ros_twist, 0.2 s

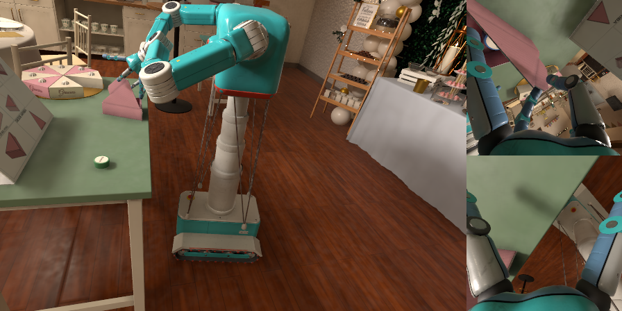R 421 -77 821, 2 15 -99, -99 10 0, 126, tips 0 -104 100, 104 0 100, 0 103 101, -105 0 99. L 484 115 968, 70 -11 -70, 16 99 1, 14, tips 0 13 123, 96 0 108, 0 -14 123, -93 0 111. Base. Camera 178 1215 1346, -14 -84 -52, -99 7 15

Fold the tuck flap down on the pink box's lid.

right_twist: {linear: {x: 0.000, y: 0.000, z: 0.000}, angular: {x: 0.00, y: 0.00, z: 0.00}}
right_gripper: {position: 0.126}
right_thumb: {thumb_x: 0.000, thumb_y: 0.000, thumb_z: 0.000}
right_index: {index_x: 0.000, index_y: 0.000, index_z: 0.000}
right_middle: {middle_x: 0.000, middle_y: 0.000, middle_z: 0.000}
right_ring: {ring_x: 0.000, ring_y: 0.000, ring_z: 0.000}
left_twist: {linear: {x: 0.000, y: 0.000, z: 0.000}, angular: {x: 0.00, y: 0.00, z: 0.00}}
left_gripper: {position: 0.004}
left_thumb: {thumb_x: 0.000, thumb_y: -0.016, thumb_z: 0.000}
left_index: {index_x: 0.000, index_y: 0.000, index_z: 0.000}
left_middle: {middle_x: 0.000, middle_y: 0.018, middle_z: 0.000}
left_ring: {ring_x: 0.000, ring_y: 0.000, ring_z: 0.000}
cmd_vel: {linear: {x: 0.000, y: 0.000}, angular: {z: 0.00}}
